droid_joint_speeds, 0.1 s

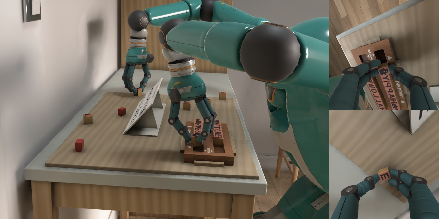R joints 129 92 -99 99 105 -81 -6, 524 -367 36, 0 1 -100, 79 62 0, 19, tips 0 -18 146, 12 19 147, -12 17 147. L joints 121 74 -76 119 -67 95 43, 402 183 56, -23 5 -97, 85 -48 -22, 18, tips 0 18 146, 12 -16 146, -12 -18 147. Torso joints 322. Base. Camera 559 1097 382, -9 -96 -28, -100 8 3

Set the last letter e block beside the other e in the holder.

[0.01, 0.00, 0.01, -0.01, 0.01, -0.02, 0.00, 0.88, 0.000, 0.000, 0.000, 0.000, 0.000, 0.000, 0.000, 0.000, 0.000, 0.01, 0.26, 0.10, 0.62, -0.47, -0.32, 0.35, 0.97, 0.000, 0.000, 0.000, 0.000, 0.000, 0.000, 0.000, 0.000, 0.000, 0.000, 0.000, 0.000, 0.00]
